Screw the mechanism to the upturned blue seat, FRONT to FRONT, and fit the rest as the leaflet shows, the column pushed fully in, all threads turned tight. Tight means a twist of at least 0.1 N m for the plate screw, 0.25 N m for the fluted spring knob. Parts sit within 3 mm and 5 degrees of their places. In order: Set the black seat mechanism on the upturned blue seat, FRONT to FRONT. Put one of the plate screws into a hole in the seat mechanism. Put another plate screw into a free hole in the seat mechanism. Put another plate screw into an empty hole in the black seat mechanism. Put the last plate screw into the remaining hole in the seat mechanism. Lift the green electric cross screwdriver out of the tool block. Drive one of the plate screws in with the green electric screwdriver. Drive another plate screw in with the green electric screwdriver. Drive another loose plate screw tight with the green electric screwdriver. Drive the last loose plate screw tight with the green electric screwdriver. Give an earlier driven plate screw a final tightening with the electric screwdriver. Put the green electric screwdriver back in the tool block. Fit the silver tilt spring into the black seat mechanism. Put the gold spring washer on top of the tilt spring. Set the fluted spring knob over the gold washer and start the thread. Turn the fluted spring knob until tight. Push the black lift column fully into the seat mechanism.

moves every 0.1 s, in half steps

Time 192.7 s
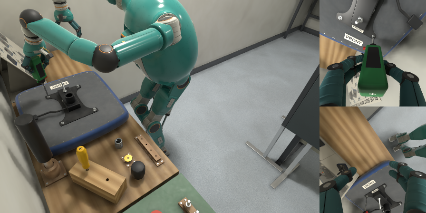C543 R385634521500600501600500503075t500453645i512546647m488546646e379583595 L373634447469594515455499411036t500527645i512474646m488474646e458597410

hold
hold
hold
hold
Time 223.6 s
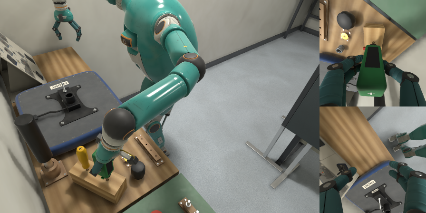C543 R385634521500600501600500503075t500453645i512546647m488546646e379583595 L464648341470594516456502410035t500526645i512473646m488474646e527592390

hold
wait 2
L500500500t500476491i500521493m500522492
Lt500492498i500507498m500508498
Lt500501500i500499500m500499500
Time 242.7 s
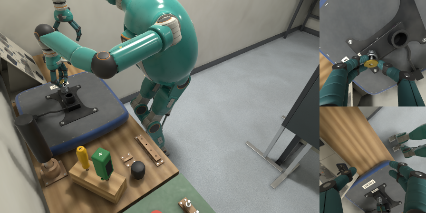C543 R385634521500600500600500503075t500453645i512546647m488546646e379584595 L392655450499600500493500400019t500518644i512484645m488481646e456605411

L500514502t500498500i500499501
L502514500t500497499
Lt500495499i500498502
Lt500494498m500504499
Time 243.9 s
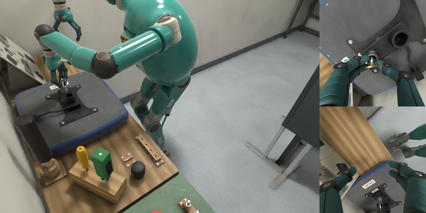C543 R385634520500600500600500503075t500453645i512546647m488546646e379584595 L392655450499600500493500400014t500515644i512485645m488484647e456605411

L498488500t500498500i500500501m500504499
L500492500
Lt500500501i500501500m500501500
Lt500501502i500502501m500501501
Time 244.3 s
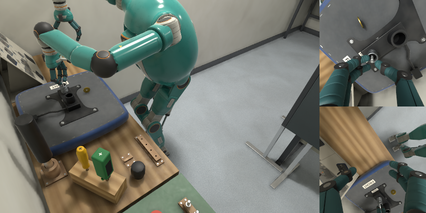C543 R385634521500600500600500503075t500453645i512546647m488546646e379584595 L392653450499600500493500400009t500513644i512485646m488489645e456604411

Lt500499501i500504500m500502501
Lt500498501m500503501
Lt500496500i500505500m500504500
Lt500496500i500504500m500505500
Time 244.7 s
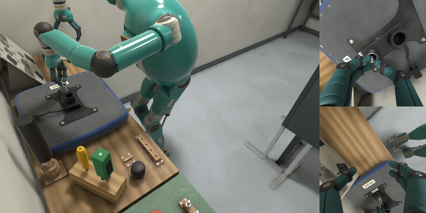C543 R385634521500600500600500503075t500453645i512546647m488546646e379584595 L392653450499600500493500400004t500511645i512489646m488491647e456604411

R500500500 L500500500t500496500i500504500m500505500
Lt500496500i500505500
Lt500499500i500501500m500501500
Lt500497498i500503498m500502498
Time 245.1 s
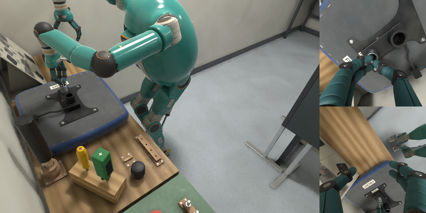C543 R385634521500600500600500503075t500453645i512546647m488546646e379584595 L392653450499600500493500400000t500509646i512492647m488496647e456604411

Lt500495497i500504498m500503498
Li500504498
Lt500494498i500504498m500503499
Lt500495498
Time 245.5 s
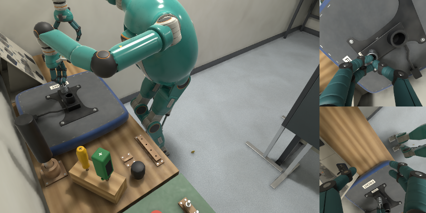C543 R385634521500600500600500503075t500453645i512546647m488546646e379584595 L392653450499600500493500400000t500508645i512493646m488497645e456604411

hold
Lt500494498i500504499
Lt500494497i500505499m500503499
Lt500493497m500504499
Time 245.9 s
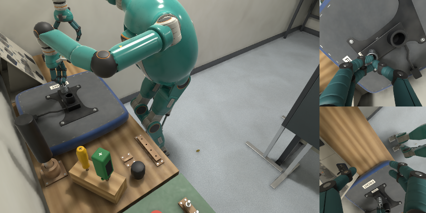C543 R385634521500600500600500503075t500453645i512546647m488546646e379584595 L392653450499600500493500400000t500507645i512494646m488498645e456604411

Lt500494498i500504499m500503499
Lt500496499i500502499m500501500
hold
Lt500496498
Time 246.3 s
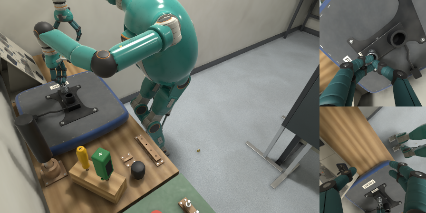C543 R385634521500600500600500503075t500453645i512546647m488546646e379584595 L392653450499600500493500400000t500507645i512494646m488498646e456604411

hold
hold
Lt500501499i500497500m500496500
Lt500517502i500481503m500479503
L500502500500502500500t500533501i500466501m500468502
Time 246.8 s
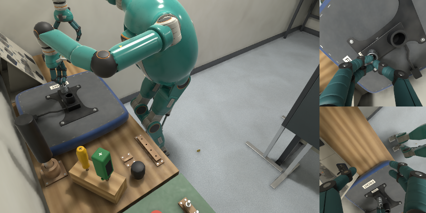C543 R385634521500600500600500503075t500453645i512546647m488546646e379584595 L392653450499600500493500400002t500511645i512490646m488493646e456604411

L500500500t500534501i500470501m500466501
L500490500t500525499i500475499m500473499
L500476500500498500500
L504458499
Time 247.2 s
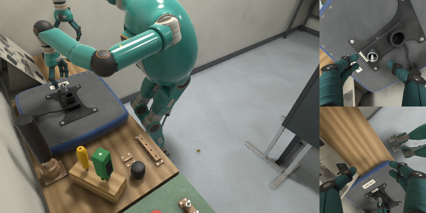C543 R385634521500600500600500503075t500453645i512546647m488546646e379584595 L392650450499600500493500400070t500545646i512458647m488458647e456603411

L513444502m500496499
L531434504e514454487
L550432509e527444479
L569442511e538450473
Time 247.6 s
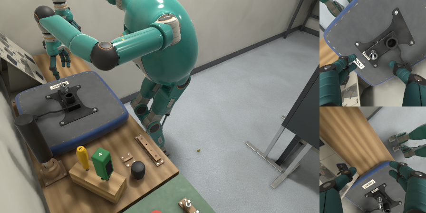C543 R385634521500600500600500503075t500453645i512546647m488546646e379584595 L399637451498600500493500400075t500547646i512455647m488455647e459593408

L584458515e547452469
L586472514e547462471
L578482514
L553490510
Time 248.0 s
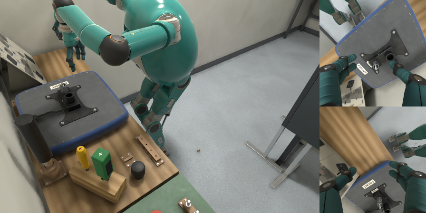C543 R385634521500600500600500503075t500453645i512546647m488546646e379584595 L417629455498600500493499400075t500547646i512455647m488454647e469585402

L521498504
hold
hold
L500500500
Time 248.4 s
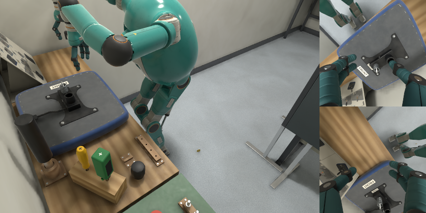C543 R385634521500600500600500503075t500453645i512546647m488546646e379584595 L419629455499600500494500400075t500547646i512455647m488454647e470585401

B498500500
B492499502
B485498504
B477497505
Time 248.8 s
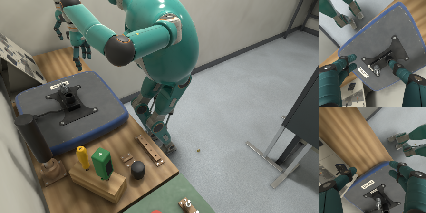C543 R388634521500600501600500504075t500453645i512546647m488546646e381584596 L422629456499600500494500400075t500547646i512455647m488454647e474585403

B470497506
B463496508
B456495510
B451494511
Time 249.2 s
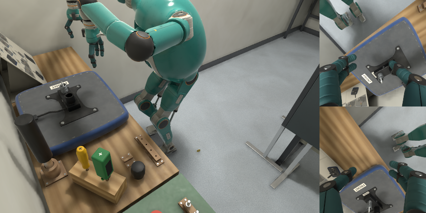C543 R401634528500600501600500506075t500453645i512546647m488546646e393584603 L437629464499600500496500400075t500547646i512455647m488454647e490585412

B446494511
B442494512
B438493514
B435492515
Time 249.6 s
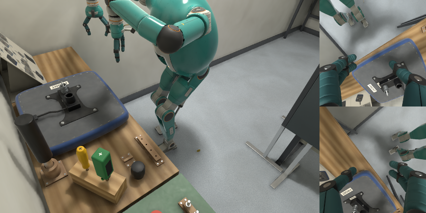C543 R422634539500600501600500510075t500453645i512546647m488546646e411584613 L461629476499600500500500400075t500547646i512455647m488454647e516585427

B432492515
B431492515
B431491515
B431491515
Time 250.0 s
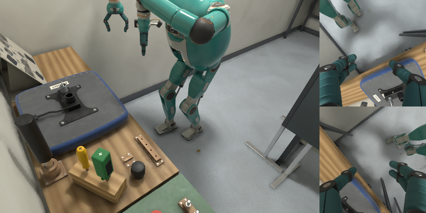C543 R447634554500600500599500514075t500453645i512546647m488546646e432584627 L489629493499600500505500400075t500547646i512455647m488454647e545585446

B432492515
L500500500 B434493515
B437493514
B440493513
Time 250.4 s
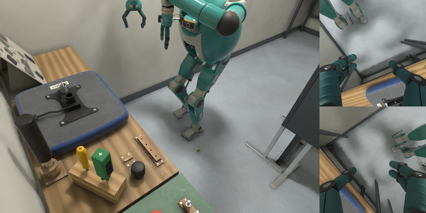C543 R471634569500600500598500519075t500453645i512546647m488546646e452584642 L515629510499600500510500400075t500547646i512455647m488454647e573585465

B444493512
B449494511
B455495510
B461495509
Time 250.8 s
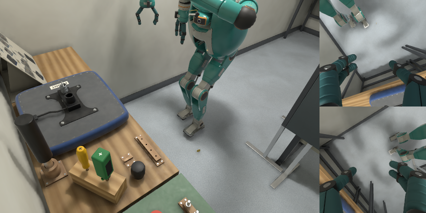C543 R488634582500600500597500522075t500453645i512546647m488546646e467584654 L534629525499600500513500401075t500547646i512455647m488454647e594585482

B467496507
B474497505
B481498504
B489499503
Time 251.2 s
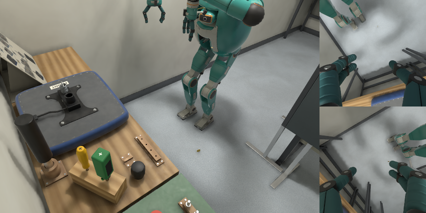C543 R497634589500600500597500524075t500453645i512546647m488546646e474584660 L544629532499600499515500401075t500547646i512455647m488454647e605585491

hold
hold
hold
hold
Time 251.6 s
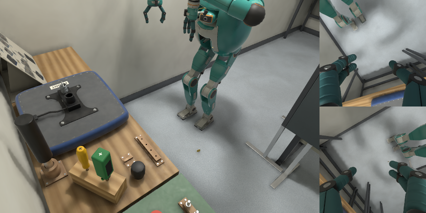C543 R497634589500600500597500524075t500453645i512546647m488546646e475584660 L544629532499600500515500401075t500547646i512455647m488454647e606585491

hold
hold
R500506500 L500506500
R500514500e495524495 L500514498e495520497
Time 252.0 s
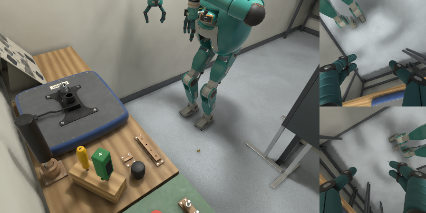C543 R497635589500600500597500524075t500453645i512546647m488546646e475584661 L545630533499600500515500401075t500547646i512455647m488454647e606585491

R500522500e490540492 L500522498e491532494
R500528498502500498500e488546492 L500528500502500498500e490538492
R498528500e490548492 L500528500e490540492
R500532500e488552492 L500532500e490546492
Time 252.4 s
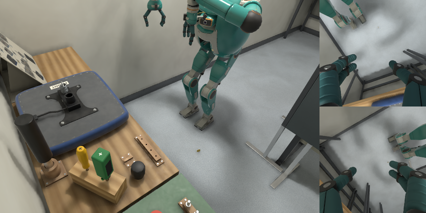C543 R497641589501600501597499524075t500453645i512546647m488546646e473594659 L545636532500600501515501401075t500547646i512455647m488454647e604593489

R500540500e488560492 L500542500e488554490
R500544500e488564492 L500544500e488558492
R500550500e490566492 L500548500e490560492
R500554500e491564494 L500552500e493560493
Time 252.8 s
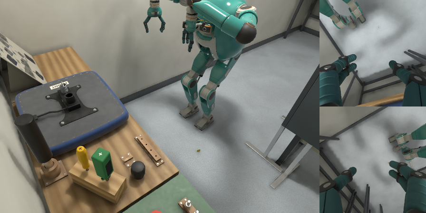C543 R497651589501600501597499524075t500453645i512546647m488546646e470608657 L545646533500600500515501401075t500547646i512455647m488454647e602607487

R500542500e493552493 L500542500e493548495
R500538500e495548495 L500538500e493544495
R500536502e495544495 L500538500e495542495
R500540500e495546495 L500542500e495544495
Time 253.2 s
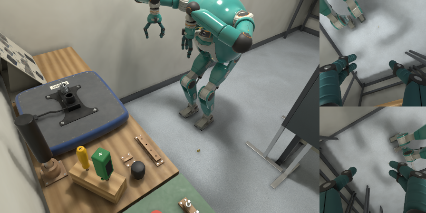C543 R497660589501600501597499524075t500453645i512546647m488546646e469619656 L545655533500600500515500401075t500547646i512455647m488454647e601617486

R500544500e495550493 L500542500e495548495
R500540500e495548493 L500538500e493546495
R500542500e495550493 L500542500e493548495
R500544500e495550493 L500546500e495550495
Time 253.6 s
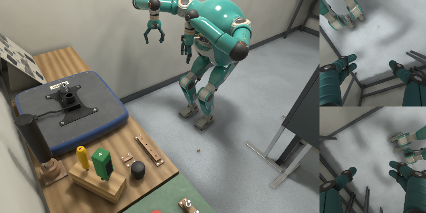C543 R497670589501600501597499524075t500453645i512546647m488546646e467630655 L545665533500600500515500401075t500547646i512455647m488454647e599628485

R500542500e495548493 L500542500e493546495
R500542498e495548493 L500542500e493546495
R500540500e495548493 L500540500e493546495
R500542500e495548493 L500542500e493546495
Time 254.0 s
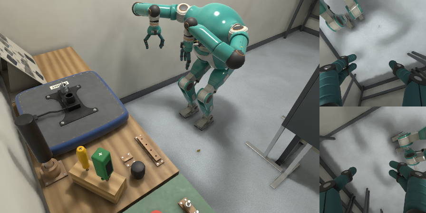C543 R497679589501600501597499524075t500453645i512546647m488546646e466641654 L545674532500600500515500401075t500547646i512455647m488454647e598638484

R500542500e493546493 L500542500e493546495
R500546500e493550493 L500544498e493548493
R500544500e492550491 L500542500e491548494
R500544500e492550491 L500544500e489550494
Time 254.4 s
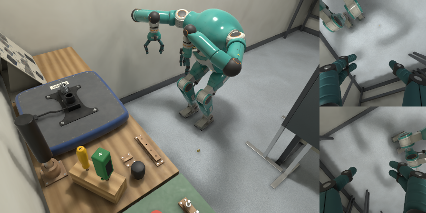C543 R497689589501600501597499524075t500453645i512546647m488546646e465652653 L545684532500600500515500401075t500547646i512455647m488454647e596649483

R500544500e492552491 L498546500e489552494
R498542500e492550491 L498542500e489548494
R498542498e492550491 L500542500e489548494
R500542500e492548489 L500542500e490548492
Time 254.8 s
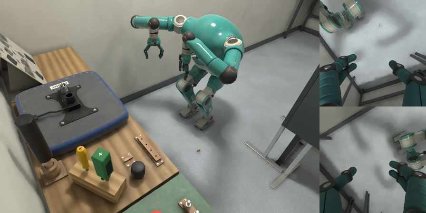C543 R497699589501600501597499524075t500453645i512546647m488546646e463664651 L544694532500600500515500401075t500547646i512455647m488454647e594660481

R500542500e490550490 L500542498e488548492
R500542500e490552488 L500542498e486550492
R500542500e490552488 L500542500e484550493
R500544500e490552488 L500544500e484552493
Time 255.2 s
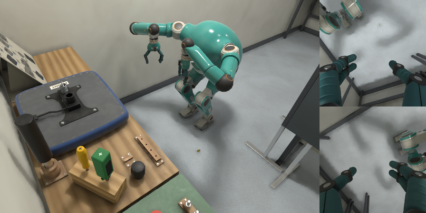C543 R497708589501600501597499524075t500453645i512546647m488546646e460675649 L544703532500600500515500401075t500547646i512455647m488454647e591671479

R500544500500500502500e490554488 L500544500e484552493
R500540500e490550488 L500542500e486548492
R500540500e490548490 L500540500e486544492
R500540500e490548490 L500538500e486544492
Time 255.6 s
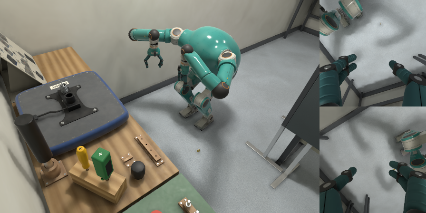C543 R497718589500600501597499524075t500453645i512546647m488546646e458687647 L544713532499600500515500401075t500547646i512455647m488454647e588682477

R500538500e490546490 L500536500e486542492
R500536500e490544490 L500536502e484542493
R500538500e490546490 L502540500498500500500e486544492
R500538500e492546489 L502540500e487542494
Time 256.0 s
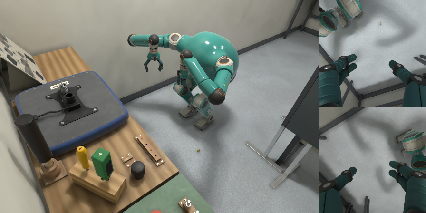C543 R497726589500600501597499524075t500453645i512546647m488546646e456697644 L544721532499600500515500401075t500547646i512455647m488454647e585691476

R502534500e492542489 L500534502e489538494
R502530500e492536491 L500528502e491532496
R500524500e495530493 L500524500e493526495
R500518502e497522494 L500518500e495520497
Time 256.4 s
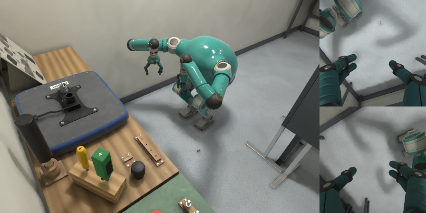C543 R497733589500600501597499524075t500453645i512546647m488546646e454705642 L545728533499600500515500401075t500547646i512455647m488454647e583699475

R500512502e497514496 L500512500e498512500
Re500508498 Le498506500
hold
hold
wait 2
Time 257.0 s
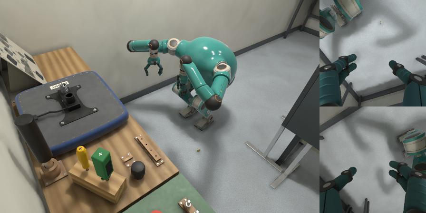C543 R497734589500600501597499524075t500453645i512546647m488546646e454707642 L545729533499600500515500401075t500547646i512455647m488454647e582700475

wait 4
Lt500501500i500499500m500499500
Lt500508502i500492501m500493502
Lt500516502i500482501m500484502
Lt500524500i500476500m500480501
Lt500522498m500480499
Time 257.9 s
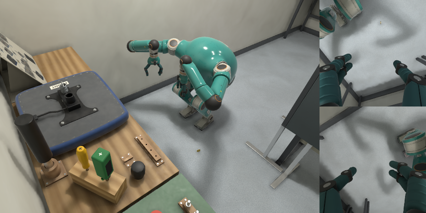C543 R497734589500600501597499524075t500453645i512546647m488546646e454707642 L545729533499600500515500401106t500562648i512439648m488440649e582700475

Lt500513498i500487498m500486498
hold
hold
hold
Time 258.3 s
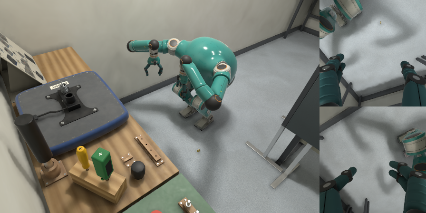C543 R497734589500600501597499524075t500453645i512546647m488546646e454707642 L545729533499600500515500401126t500575646i512426647m488427647e582700475

L498528488t500492500i500508500m500507500e523500492
L496560476t500488500i500512500m500512500e540522484
L496578470t500489500i500512500e539546489
L498588468t500491499i500511499m500510499
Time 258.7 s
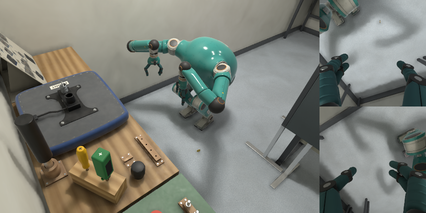C543 R497734589501600501597499524075t500453645i512546647m488546646e454707642 L544740528500600500515500401110t500564646i512437647m488437647e588705473

L502592467500498502500t500493500i500511500m500510500
L506594466t500494500i500511500m500511500
L509596470t500494500i500512500m500512500
L513596471t500493499i500512496m500511498
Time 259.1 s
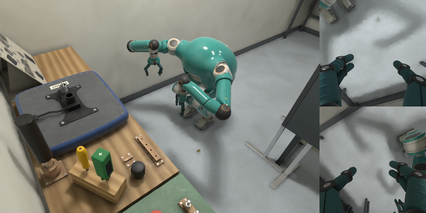C543 R497734589501600501597499524075t500453645i512546647m488546646e454707642 L545761521499600500516500401089t500556646i512450647m488450647e600716471

L517594472t500493500i500512492m500511494
L520594476498498500500t500492500i500513485m500512488e547528501
L523594479t500492498i500511488m500512486e542526504
L525594481t500491494i500503493m500509489e544530506
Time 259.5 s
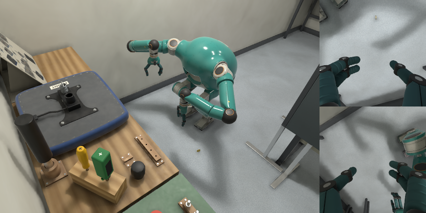C543 R497734589501600501597499524075t500453645i512546647m488546646e454707642 L549783516499600499516499401063t500547645i512467634m488466636e610724472

L529594482t500491491i500503497m500503495e542528508
L534594486t500489487m500502498e540526509
L537594489t500489493e536526509
L537592493500498500500t500490499i500508497m500508497
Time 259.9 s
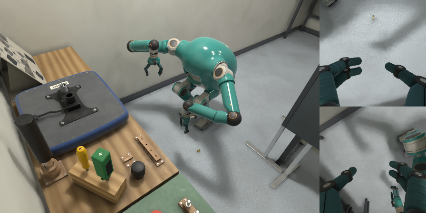C543 R497734589501600501597499524075t500453645i512546647m488546646e454707642 L557804512499600499516499401047t500533633i512470631m488470631e619730474

L540590495t500502501i500501500m500501500
L542590498t500501496m500499501
L545590504t500501495i500497501
L546588506t500498498i500502499m500502499e524530518
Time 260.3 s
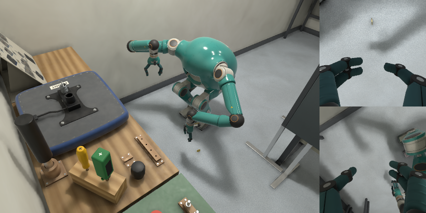C543 R497734589501600501597499524075t500453645i512546647m488546646e454707642 L566824512500600499517500401043t500532631i512472630m488471631e626737477

L548586507t500492498i500507497m500508497e524528518
L549586513t500501500i500501500m500501500e524534522
L552584517500498500500t500501499i500497501m500497501e525536524
L554582518i500495502e523536526
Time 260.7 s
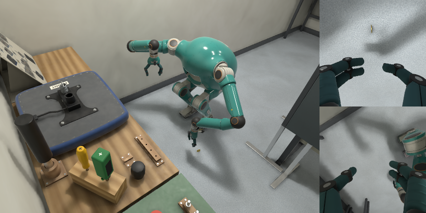C543 R497734589501600501597499524075t500453645i512546647m488546646e454707642 L578844515500600499518500402039t500530630i512474630m488474630e631745482

L555580522e524536528
L553576525e522536530
L549568523e520534529
L545560524e517530527
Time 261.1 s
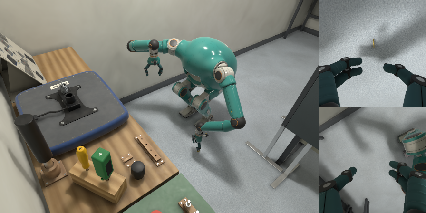C543 R497734589501600501597499524075t500453645i512546647m488546646e454707642 L589860520500600500518500402042t500530629i512471631m488471630e636753488

L537546522e515524524
L528534517e512518520
L516520509500498500500e506510511
hold
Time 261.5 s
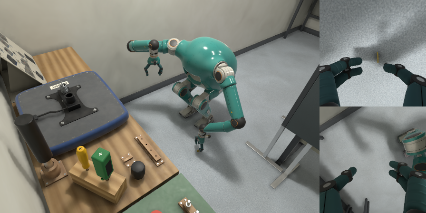C543 R497734589500600501597499524075t500453645i512546647m488546646e454707642 L596868524500600500518500402042t500531629i512471631m488471630e638757493

L500500500
hold
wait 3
L498500498
hold
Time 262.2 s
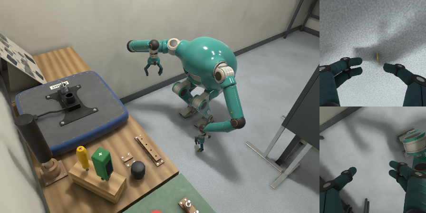C543 R497734589501600501597499524075t500453645i512546647m488546646e454707642 L595868524500600500519500402042t500531629i512471631m488471630e638757493

hold
hold
L500518500
L500538500
L500542502
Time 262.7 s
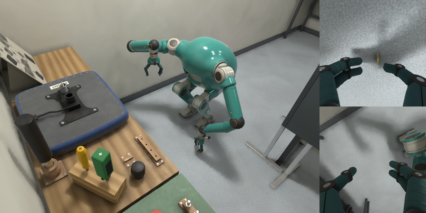C543 R497734589501600501597499524075t500453645i512546647m488546646e454707642 L595873524500600500519500402042t500531629i512471631m488471630e637759494

L500536502
L499526504
L498516509
L498506511
